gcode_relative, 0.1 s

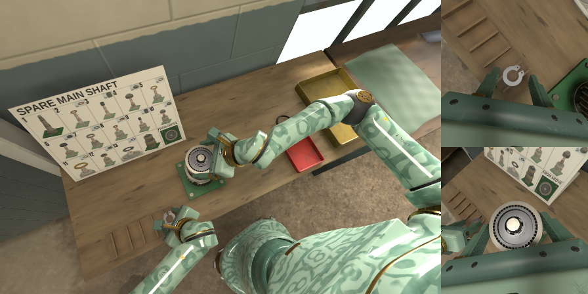R 528 97 189, 46 47 -76, 72 -70 1, 94. L 445 269 51, 46 26 -85, 50 -87 1, 55. Base. Camera 369 205 783, 25 -28 -93, -56 -82 10

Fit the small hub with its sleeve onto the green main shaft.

T1 G91 G1 X0.0 Y0.0 Z-2.3 A0.0 B0.0 C0.0 S83.8
